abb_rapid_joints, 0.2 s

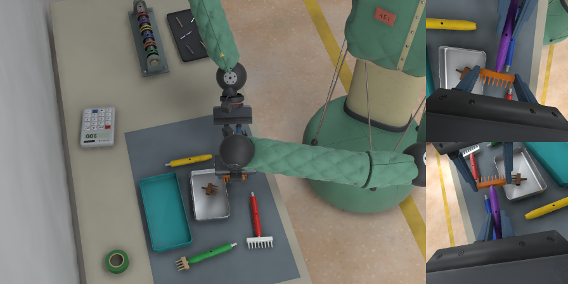R joints -35 132 14 128 36 -18 -97, 713 -301 53, 61 32 -72, 47 -89 0, 17. L joints 79 0 -73 70 -92 100 -83, 794 -259 51, -23 -12 -97, -46 89 0, 71. Torso joints 556. Camera 1620 117 1555, -49 -26 -83, -44 90 -2
T_ROB_R: MoveAbsJ [-35.1,131.7,14.1,128.3,36.2,-18.2,-96.6], vmax, fine, tool0;
T_ROB_R: g_MoveTo 16.5;
T_ROB_L: MoveAbsJ [79.4,-0.1,-72.5,69.9,-91.7,100.5,-83.1], vmax, fine, tool0;
T_ROB_L: g_MoveTo 71.1;
Set_torso [555.6];

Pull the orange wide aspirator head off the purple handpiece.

T_ROB_R: g_MoveTo 0.0;
T_ROB_L: MoveAbsJ [79.4,0.0,-72.5,69.8,-91.6,100.5,-83.3], vmax, fine, tool0;
T_ROB_L: g_MoveTo 61.4;
